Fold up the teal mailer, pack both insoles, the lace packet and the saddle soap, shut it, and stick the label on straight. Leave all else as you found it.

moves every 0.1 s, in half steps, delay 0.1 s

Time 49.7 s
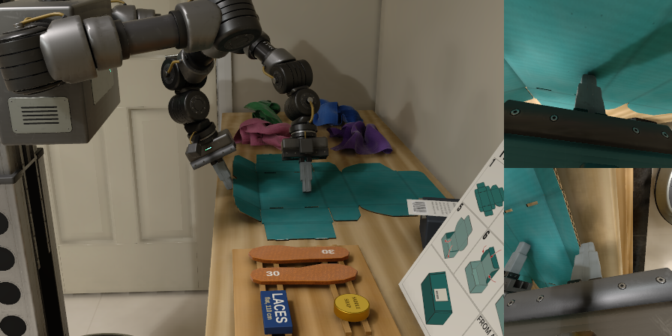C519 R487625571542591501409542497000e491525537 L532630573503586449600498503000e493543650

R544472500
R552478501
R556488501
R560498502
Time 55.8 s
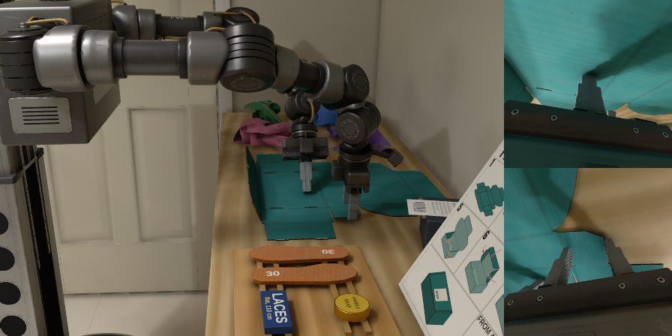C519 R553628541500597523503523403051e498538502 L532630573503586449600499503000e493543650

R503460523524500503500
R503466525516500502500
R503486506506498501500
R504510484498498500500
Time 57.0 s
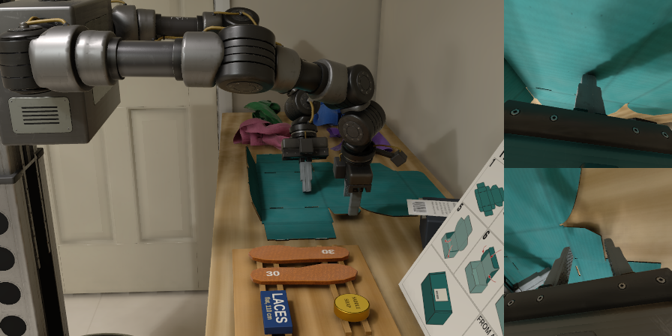C519 R553625540500594534503534406050e498538494 L532630573503586449600499503000e493543650

R504524497514500502500
R506522503512500502500
R506514517
R503508521
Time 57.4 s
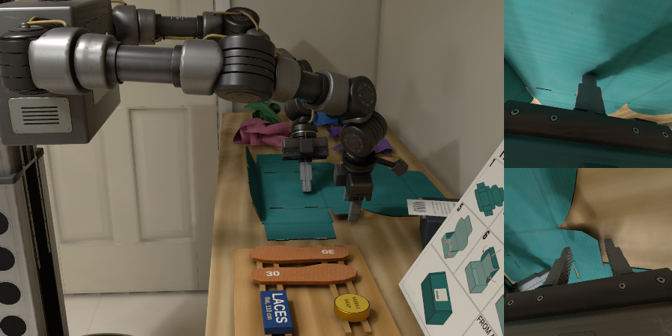C519 R553628540499591540503540409050e498541491 L532630573503586449600499503000e493543650

R504506519
R505498511502500500500
R504492513504500501500
R505484511504500501500
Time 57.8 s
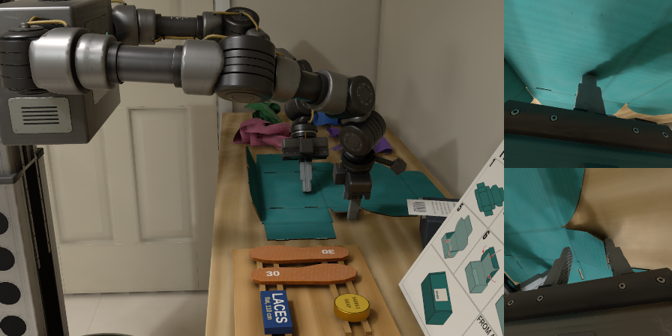C519 R553627543499591541502541409050e498542493 L532630573503586449600499503000e493543650

R502476512
R504470517
R503464525
R504466533
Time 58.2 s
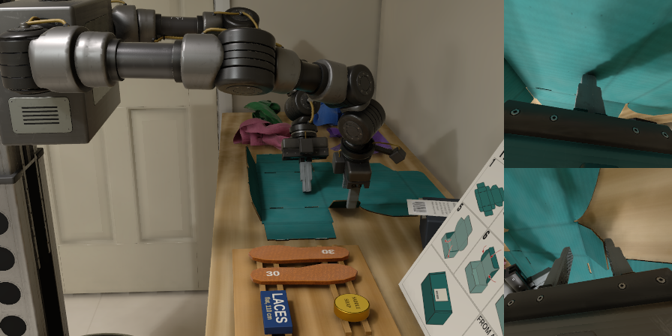C519 R553621546499591542503542409050e498538492 L532630573503586449600499503000e493543650

R503474541
R505486555
R503500569
R503512569
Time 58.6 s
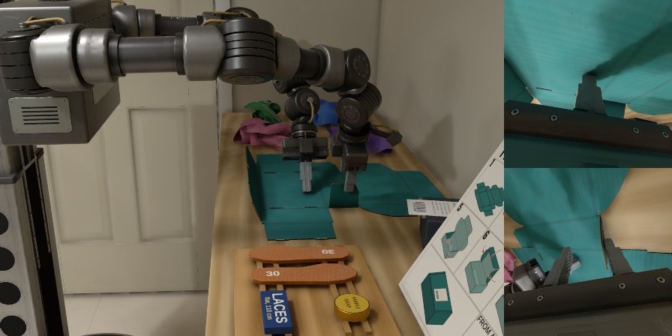C519 R553616556499591542503542409050e498535498 L532630573503586449600499503000e493543650

R502520557
R504526543
R503532535
R504538529
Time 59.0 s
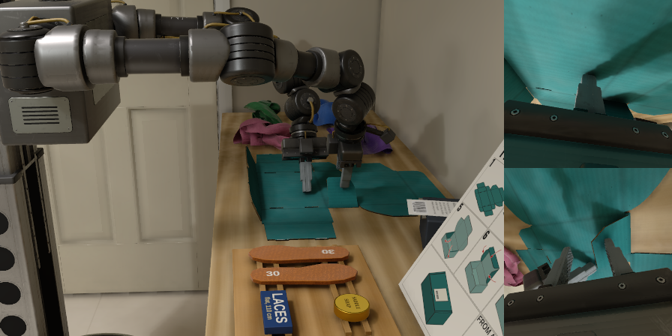C519 R552619567499591542503542409050e498538509 L532630573503586449600499503000e493543650

R503540523
R504532513
R506518503498500500500
R506492487488500500500
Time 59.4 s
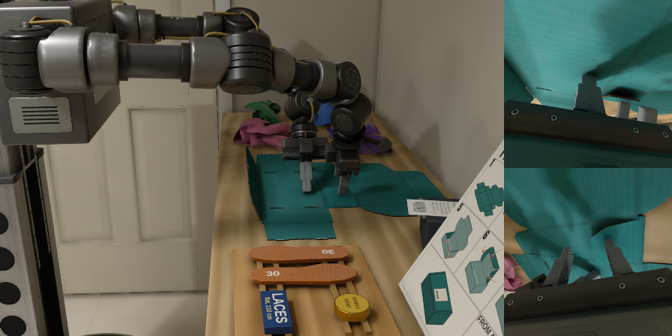C519 R552625572499591542503542409050e497543515 L532630573503586449600499503000e493543650

R506468469474500501500
R506468452466500499500
R505484444464500499476
R509504447468500500500
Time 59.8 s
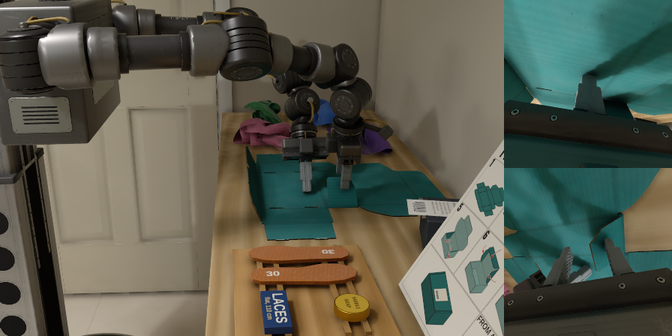C519 R552620564500597524503524403050e497537521 L532630573503586449600499503000e493543650

R512514455472500500500
R512520459474500501500
R511518463476500501500
R509514477486500500500
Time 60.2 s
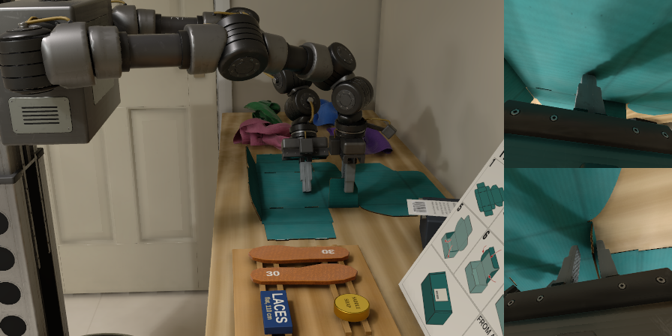C519 R554622555500600504503504400026e494538530 L532630573503586449600499503000e493543650

hold
hold
R504504501500500500474
R504504501
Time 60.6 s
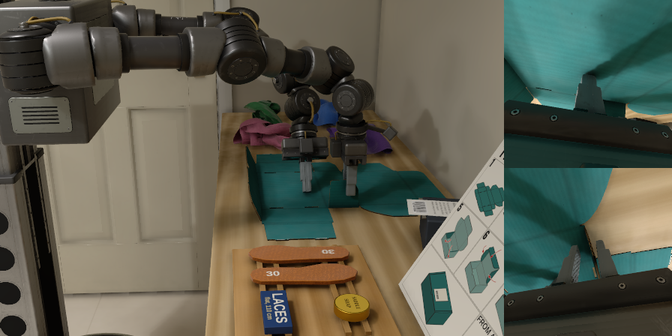C519 R554623553500600500503500400026e493540533 L532630573503586449600499503000e493543650

hold
hold
hold
hold
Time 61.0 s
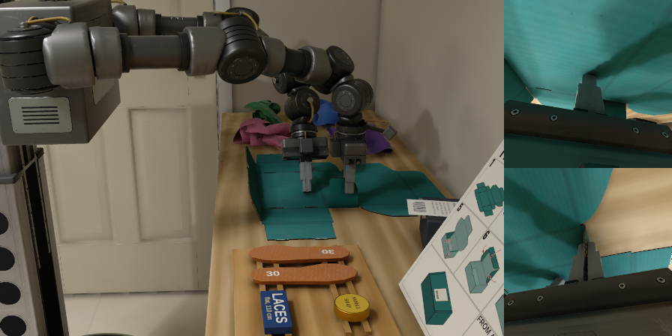C519 R554623553501600500503500400002e493539533 L532630573503586449600499503000e493543650

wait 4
R501510496501502494505 L494534499502500498500
R497504496500500486500 L494534499503500494500
R494498497499500480500 L494532499504500488500
R492496497499500476500e516474409 L494532499504500484500
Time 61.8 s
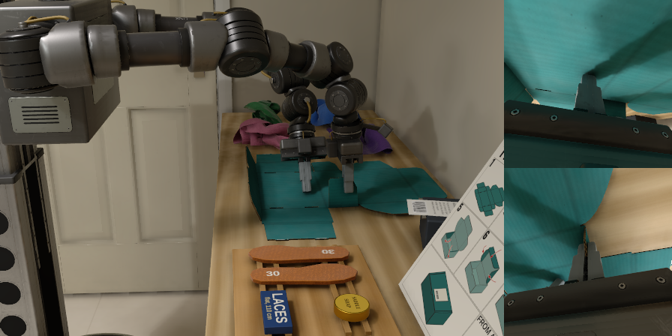C519 R554622553509600500503500400002e495536526 L532630573507586449600494503000e492543651

R488494496502500472500 L494532499505500478500
R484492498502498472500 L494532499505500476500
R478492497501500474500 L494532499505500474500
R472494498501500478500 L494532499504500472500e497518508
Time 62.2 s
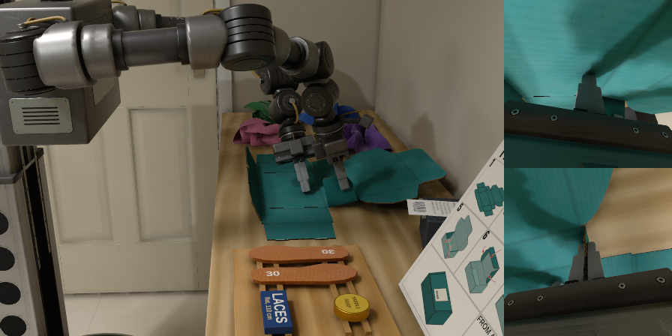C519 R551619553531595501503500400002e498530508 L532630573523583450597475504000e491543656

R464494499500498486500 L494532499504500472500
R458498500501498494500 L496532501503500474500
R454504500500498498505 L496532501505500480500
R449510501 L498532502504500488500
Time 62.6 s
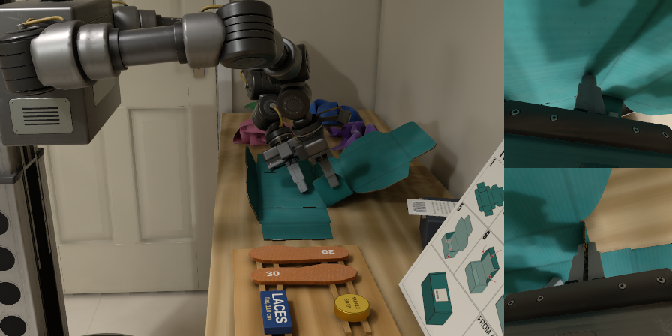C519 R545618552544590501501500400003e498528501 L531630572541576450589455504000e490544659

R449518501499496504500 L498532502504500497500
R453526502499496504500
R458532500500498502500
R460538501498498502500
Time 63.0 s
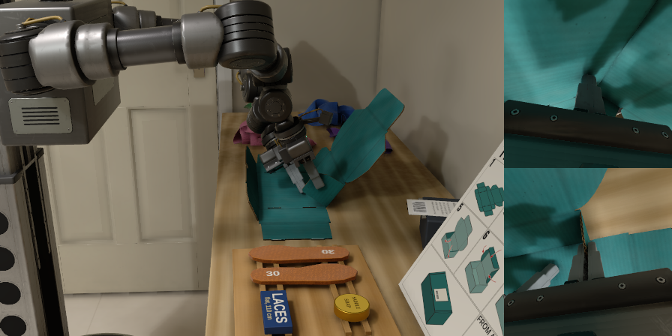C519 R536619552547588501502501400003e498528498 L531630572545574451586450504000e490546660

R467542502498498500500
R474544501500498500500
R480542499499498496500
R488538500499498494500e502520514
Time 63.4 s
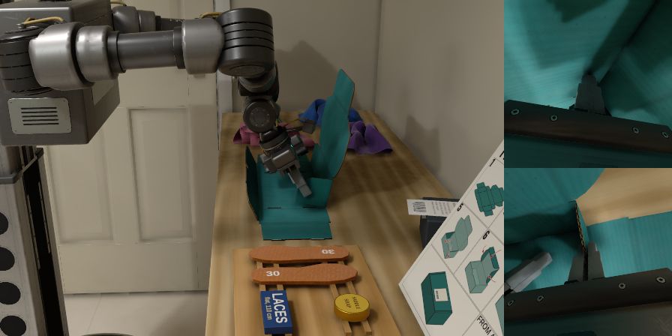C519 R530623552551586501502500400003e498532499 L531630572545574451586450504000e490546660

R494534501499498496500
R498526502500498500500
R502522500500498502500
R504518501
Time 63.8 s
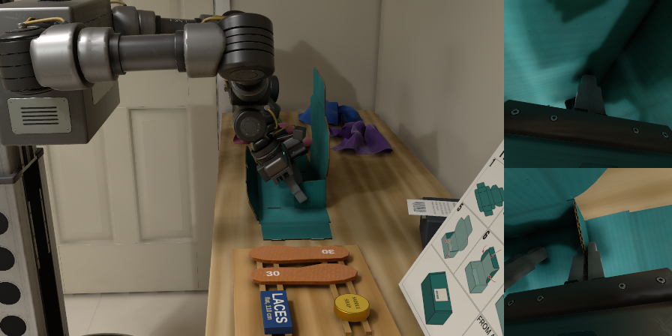C519 R528626552556583501502500400003e498534501 L531630572545574451586450504000e490546660

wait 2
R504514501499498504490
R504510501 L497530504
L492514513501504510500
L484494528498506516500
L478476556498506518500
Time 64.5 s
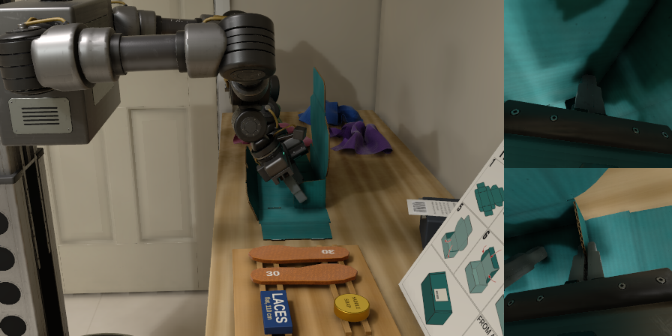C519 R528626552556583502503500400002e498534501 L531630573544575450587451503000e490546661

Re500506498 L481464578496506516500e474458573
L492470590496504512500e467464582
L499486597497504508500e459482583
L501494599495502507500e455492581
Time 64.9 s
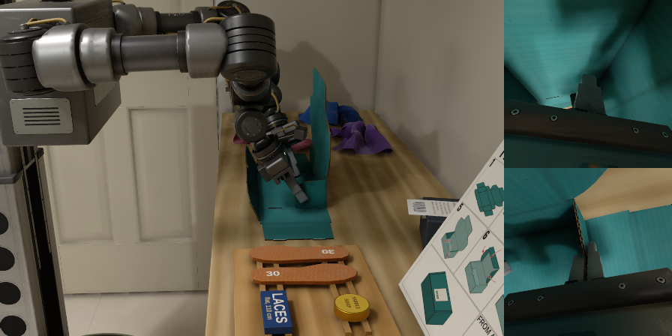C519 R529626552556583501503500400002e498534501 L527624587534577446592460501000e484539675

L503496601495502505500e454490575
L503496601497502506500e453490566
L503496597497502506500e454492560
L501496599495502505500e452490556
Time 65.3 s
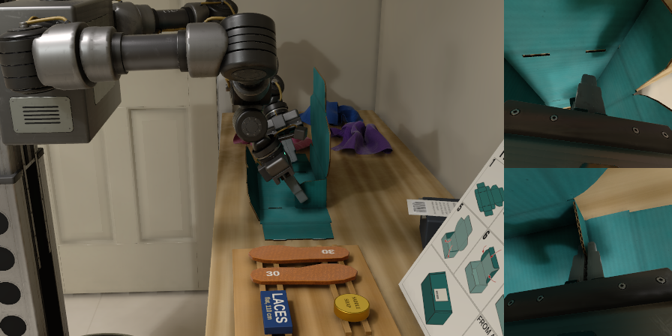C519 R529626552556583501503500400002e498534501 L527623608530577444593464501000e474537691

L505496600495500505500e455490548
L518498595497500506500
L535500585497502506500
L562500561497502506500
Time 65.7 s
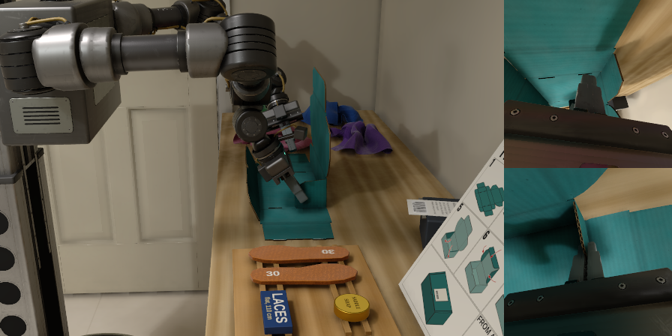C519 R529626552556583501503500400002e498534501 L528621629527576441595468501000e465535701

L581504529499500506500
L585506495501500506500
L574508472
L541508447
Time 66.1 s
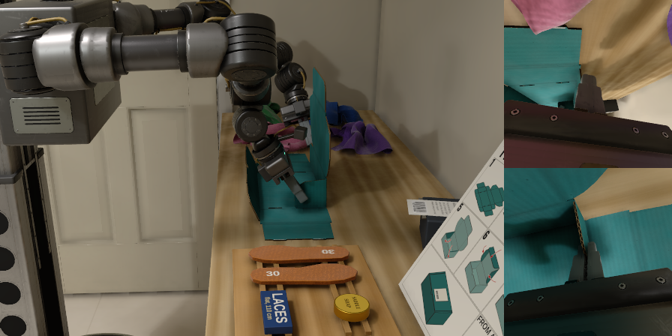C519 R529626552556583501503500400002e498534501 L543622637523577440596472500000e472537694

L503508436
L459506458501498492500e487494522
L431504485504498484500e459488553
Re500506500 L423502490509496479500e454488554
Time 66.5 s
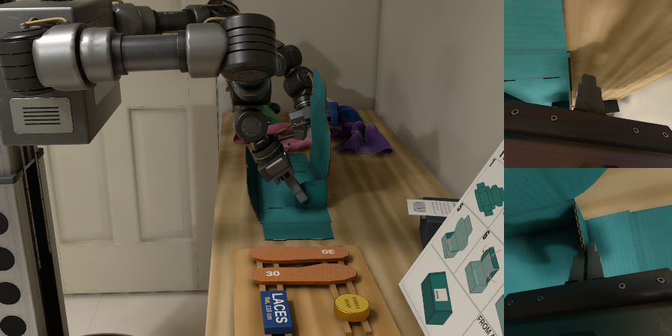C519 R529626552556583502503500400002e498534501 L545623626524577440595470500000e475538690

L427504470515494482500
L443504446523490491500
L459500428530488500500
L480500425534486503500
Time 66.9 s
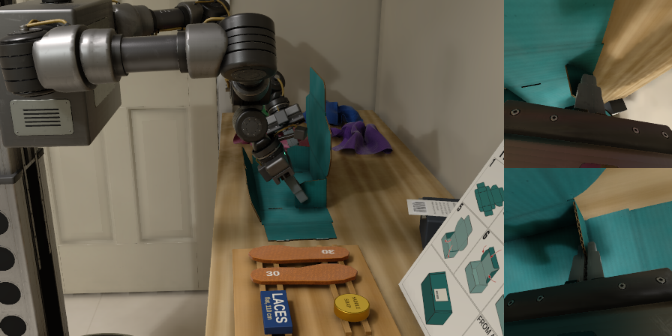C519 R529626552556583502503500400002e498534501 L530623621536579451591459501000e470535696

L497500431532486500500
R500516498 L516502440523490491500e558476399
R500520500 L528502445512494483500
R500524500 L532502458504496482500
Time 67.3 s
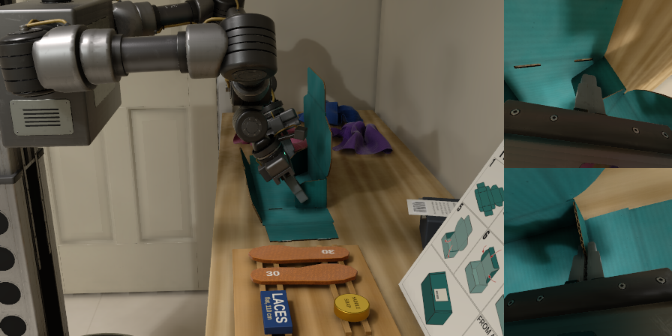C519 R529626552556583502503500400002e498534501 L528623607541587472590457501000e483529676

R500526500 L528504473502498486500
L520502489501500492500
hold
hold
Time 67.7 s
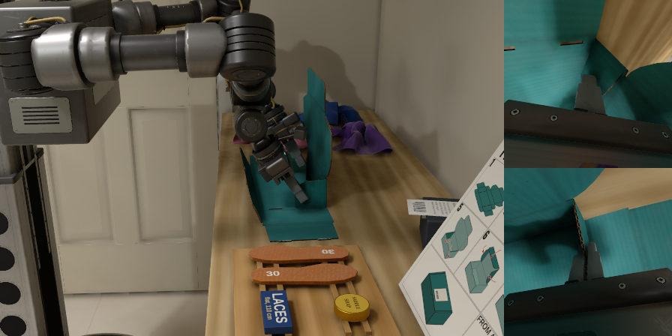C519 R529627552556583502503500400002e498534501 L532623601551583475585448501000e487530669

hold
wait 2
L508504499
L510506499
hold
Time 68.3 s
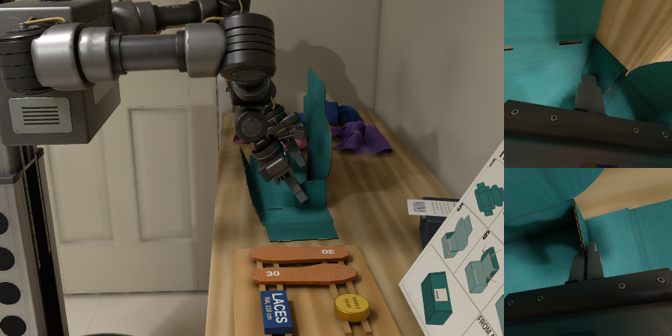C519 R529627552556583502503500400002e498534501 L533623600551582475585448501000e487530669

hold
hold
R500518500 L492488511
R500512500 L477472523502500500510
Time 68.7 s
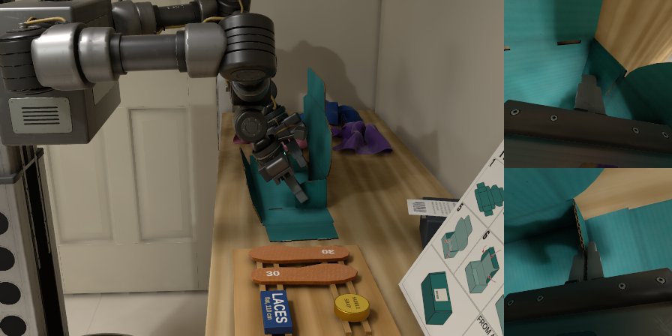C519 R529626552556583502503500400002e498534501 L533623601551582475585448501000e487531669

R500510500 L462454531507502505508
L449444532515504510515e485426504
L440442528522506515500e490414481
L434450527528510518523e492416467
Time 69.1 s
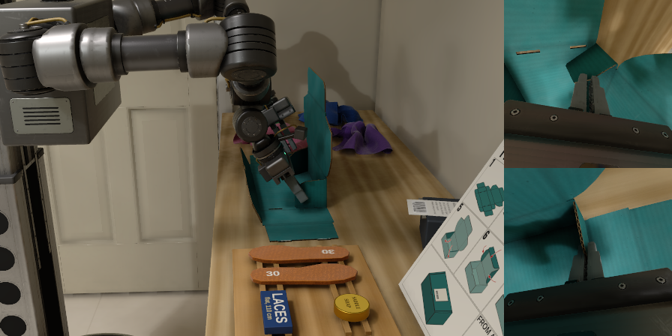C519 R529626552556583502503500400002e498534501 L524613607547586480587452495006e484521673

L427470535530514514500e492432473
L420492542529516510516
L417510545526518503500
L422518542522518501505
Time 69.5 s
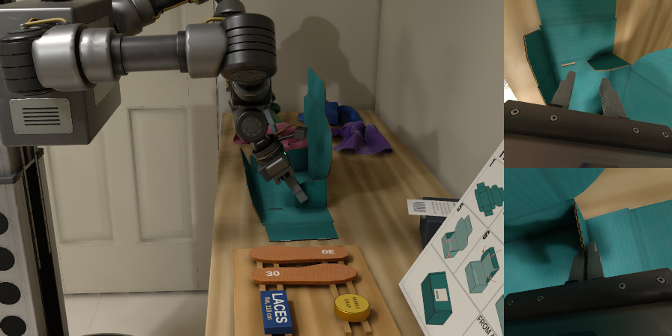C519 R529626552556583502503500400002e498534501 L508608614538592493589461478039e482507668

L433520535518516500500e508508489
L450516526514514500500e510510487
L474510515
hold
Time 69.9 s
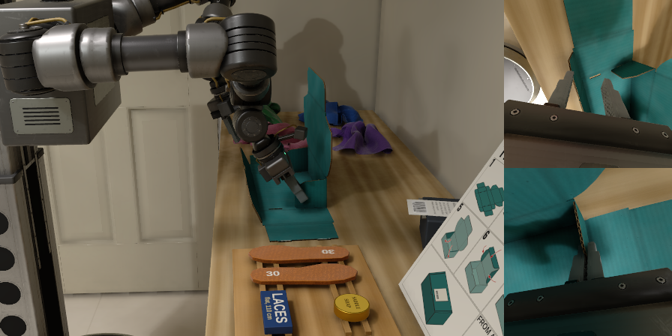C519 R529626552556583502503500400002e498534501 L495611621539592500586464463044e483508666

hold
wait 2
L500500500
L498500500
hold
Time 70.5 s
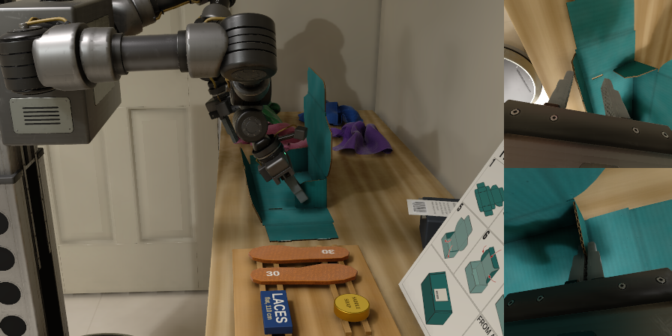C519 R529626552556583502503500400002e498534501 L494611621538592500586464463044e483508666

hold
hold
R500514500 L499522492500494500500
R500518500 L498544486502490498500
L508558489502490498500e530566474
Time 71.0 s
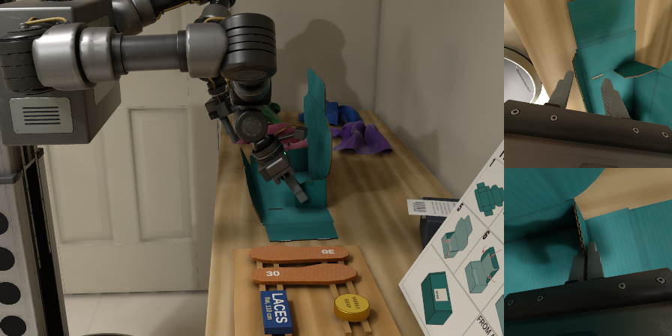C519 R529626552556583502503500400002e498534501 L494612621539592501586464465044e484509664

L525556495502498500500e516574504
L542540500508518501500
L555516495516540500500
L557496481524558501500
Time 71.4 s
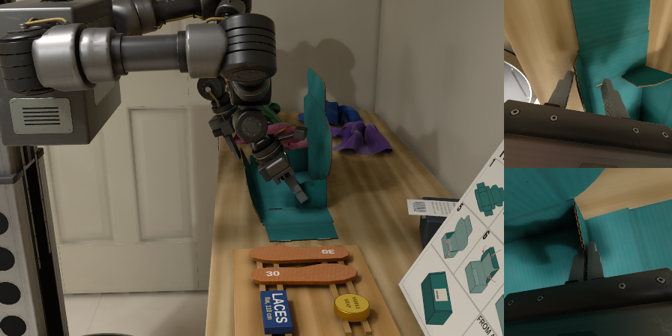C519 R529626552556583502503500400002e498534501 L498623619539592503586465463044e488521662

L548490470528566502500
L536488458530570500500
L524492453530570500500e512482443
L513496449533570498500e513484431
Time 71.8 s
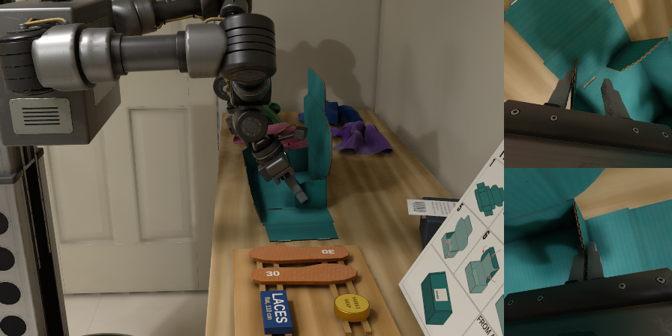C519 R529626552556583502503500400002e498534501 L507621614540592503560477423044e489521659

L501498448531566496500
L492502442525554491500
L484508441520540489500
L477512444512522487500
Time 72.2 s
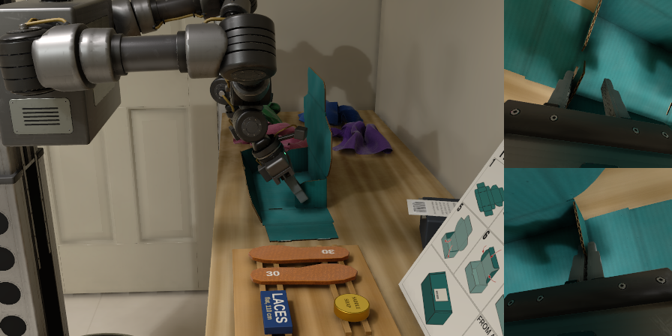C519 R529626552556583502503500400002e498534501 L508621603544589504518496402044e492518644

L476514454506508489500
L482512471
L493508491
L515498520499500508500
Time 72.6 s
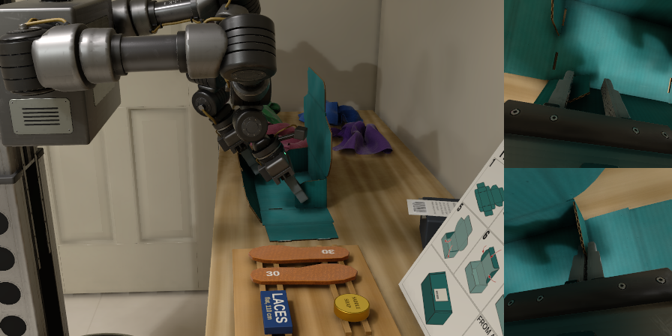C519 R529626552556583502503500400002e498534501 L502623593552586504507501400044e492521626

L532490547498500514500
L536494561498500514500
L532502565499500510500e489492595
L535510557
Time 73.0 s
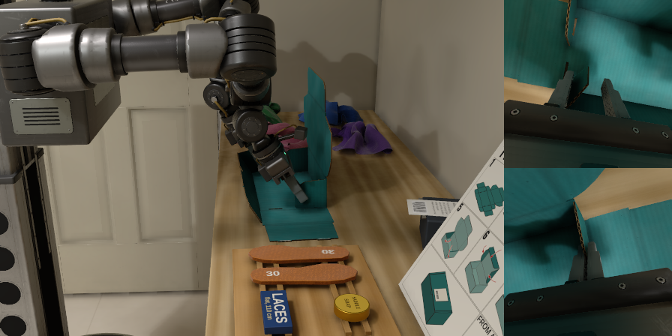C519 R529626552556583502503500400002e498534501 L507622601545589504507501400044e492520641

L540516548
L544524532
L546524518501500496500e497532534
L529516506e500526518
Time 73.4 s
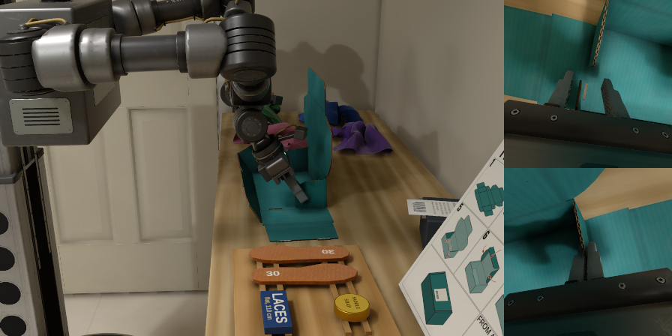C519 R529626552556583502503500400002e498534501 L515625611544590504507501400044e490522655

hold
hold
hold
L494512497500498500497
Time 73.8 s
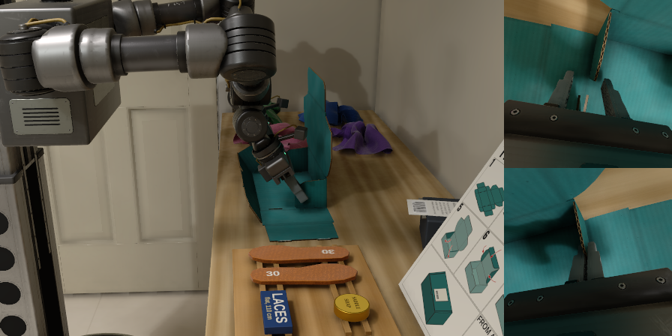C519 R529626552556583502503500400002e498534501 L518626612545589504507501400044e490525657

L488518496
L492518499
L502514500498500500493
L514512502
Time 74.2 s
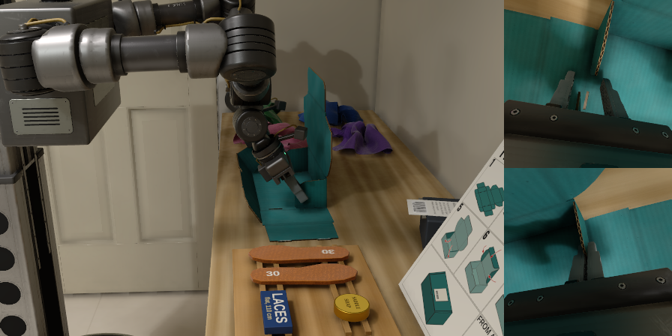C519 R529626552556583502503500400002e498534501 L516628612545589504508500400041e491527656

L526512501500500498491
L532512500
L536512499500500498491
L534514499
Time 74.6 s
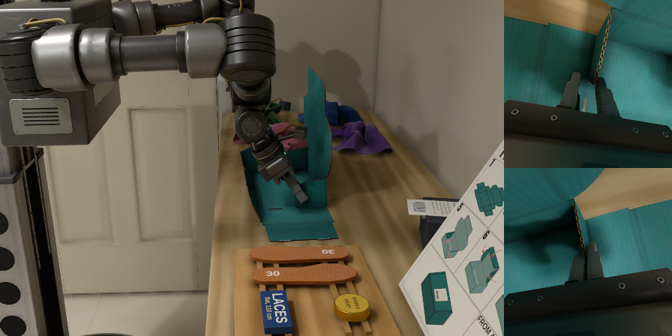C519 R529626552556583502503500400002e498534501 L520628612544590503507500400025e490527657

R500518498499500504500 L530516502
R504512499499500508500 L518512500
R506504499498500512500 L508510501501500496484
R508504499498500512500
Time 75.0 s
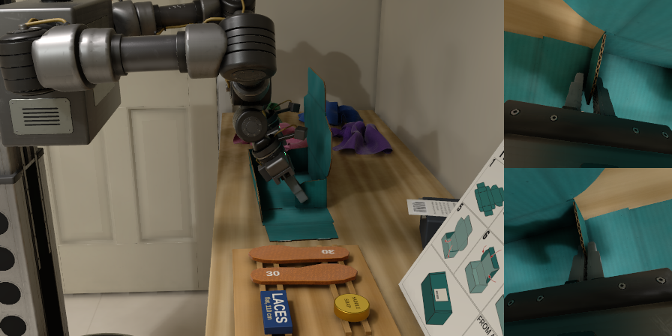C519 R529626552555583502503500400002e498534501 L525629612543590503508500400016e491529657

R506506499
hold
hold
hold
R502502500500500500500
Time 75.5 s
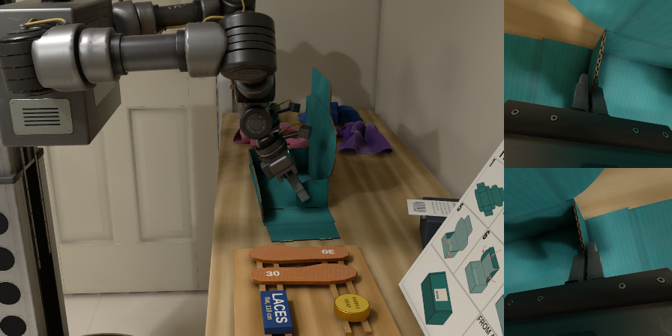C519 R530626552552585502503500400002e498533500 L525629612544590503508500400002e490529657

hold
hold
hold
R502502500500500500514
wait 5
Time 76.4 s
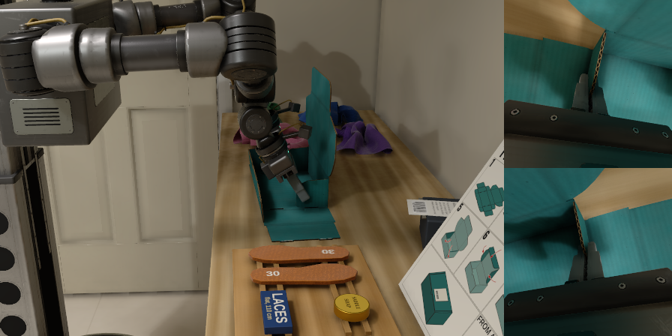C519 R530626552552585502503500400002e498533500 L525629612544590504508500400002e490529657

hold
hold
R500498500500500502506
R500488500499500504500
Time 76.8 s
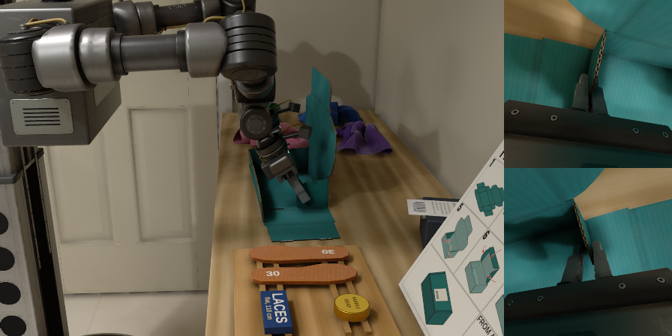C519 R530626552552585502503500400022e498533500 L525629612544590504508500400002e490529657

R498478498499500508500
R491466493498496518500
R480454483499492526492
R466448465498492528500
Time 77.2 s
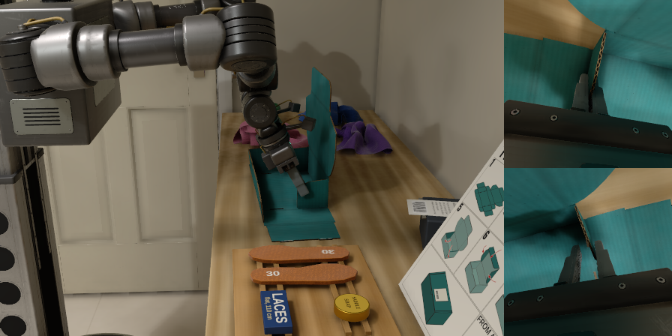C519 R528620551544590502505499400022e498529498 L525629612544590504508500400002e490529657

R450450451499496526490
R434460447499498522500
R422472451500500518494
R412486464498500514500e488474468
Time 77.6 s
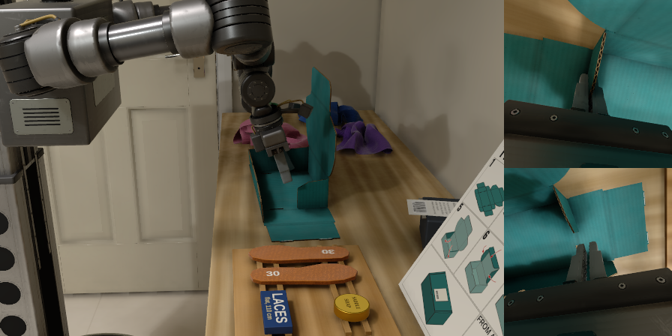C519 R516610542529596503509500400000e495520487 L525629612544590503508500400002e490529658

R412504476498500512500e493486489
R427528486499500510500
R450550493
R482568500
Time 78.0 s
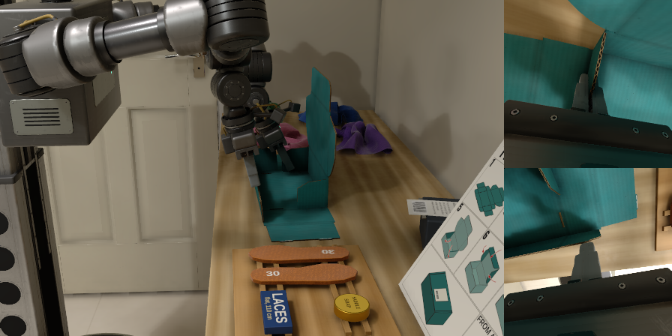C519 R500613537522598502509500400000e494518482 L525629612544590503508500400002e490529657

R510564501500500502500
R533538498499500504500
R547510494499500504500
R556500501499500506500
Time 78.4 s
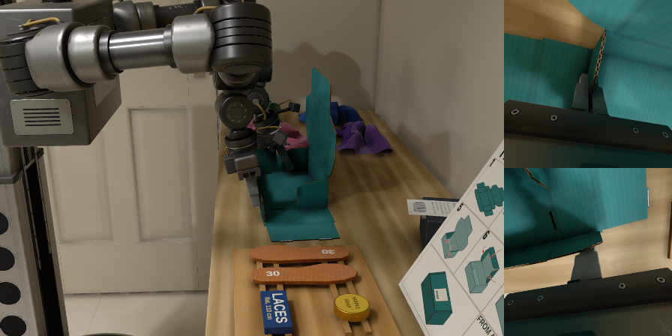C519 R503623537520598502509500400000e496527483 L525629612544590503508500400002e490529658

R560500516499500508500
R561498538499500510500
R551498557501500510500 L502508498
R533498567501500508500e510500574
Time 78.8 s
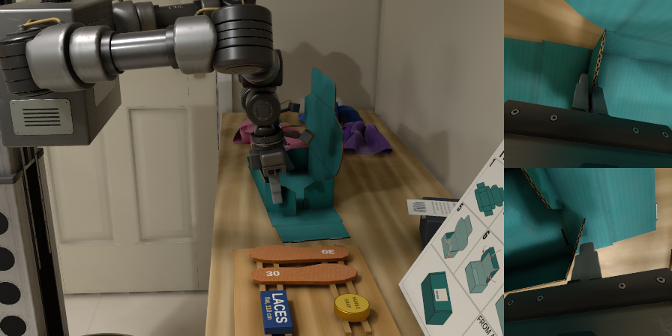C519 R514623541513599501509500400000e496528485 L525629612544590504508500400002e490529657

R511498568499500508500e507496572 L502508498
R489498567499500508500
R476500559499500508500
R474500541
